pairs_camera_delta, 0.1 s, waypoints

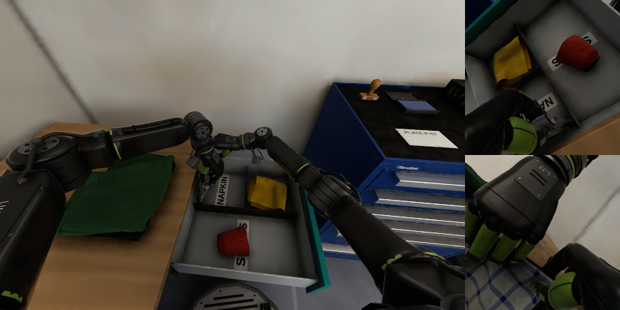R -86 11 703, -58 55 60, -81 -43 -39, 0, tips 15 43 122, 19 58 126, 4 57 125, -13 51 122, -28 52 109. L -103 89 620, -50 59 63, -86 -38 -34, 0, tips 17 -46 122, 22 -60 125, 4 -60 125, -12 -55 122, -28 -57 109. Base. Head -6 46. Camera 1303, 0 -69 -72

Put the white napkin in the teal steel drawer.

R: position x=+0 y=+8 z=+7 rotation rx=-0.1 ry=+1.3 rz=-0.1 thumb thumb_x=+4 thumb_y=+24 thumb_z=-12 index index_x=+1 index_y=-19 index_z=-7 middle middle_x=+0 middle_y=-9 middle_z=-4 ring ring_x=+0 ring_y=-1 ring_z=+0 little little_x=+0 little_y=+1 little_z=+0 | L: position x=+3 y=+7 z=+7 rotation rx=+0.0 ry=+0.9 rz=-0.1 thumb thumb_x=+2 thumb_y=-20 thumb_z=-11 index index_x=-1 index_y=+16 index_z=-6 middle middle_x=+0 middle_y=+7 middle_z=-3 ring ring_x=+0 ring_y=-1 ring_z=+0 little little_x=+0 little_y=-1 little_z=+0 | base forward=+0 left=+0 turn_left=+0.0 | head pan=+0.1 tilt=+0.0
